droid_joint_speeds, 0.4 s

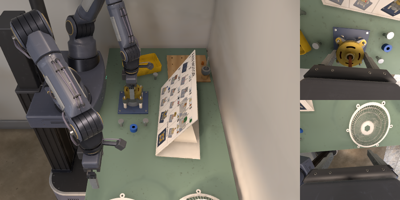R joints 21 1 -37 101 -11 62 -54, 231 -542 256, 0 0 -100, 0 -100 0, 110. L joints -47 47 -9 118 -17 29 56, 314 -19 94, 0 0 -100, 0 -100 0, 84. Torso joints 581. Base. Camera 402 -1026 1086, 0 69 -73, 100 0 0

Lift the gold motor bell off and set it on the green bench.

[0.00, 0.00, 0.00, 0.00, 0.00, 0.00, 0.00, 0.00, -0.05, -0.33, 0.05, -0.04, 0.06, 0.39, -0.05, 0.33, 0.000, 0.000, 0.000, 0.000]
